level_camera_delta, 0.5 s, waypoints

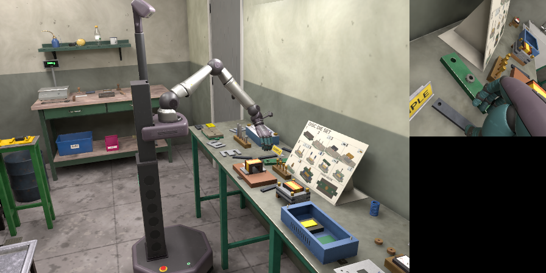R 344 704 1786, 4 100 2, 38 1 -93, 32, tips 15 23 125, 21 70 126, 4 70 125, -13 71 122, -27 73 109. Base. Camera 1625, -1 33 94, 100 4 0

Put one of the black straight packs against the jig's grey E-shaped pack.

R500558498500501500499t500500500i500500500m500499499r500500500l500501500
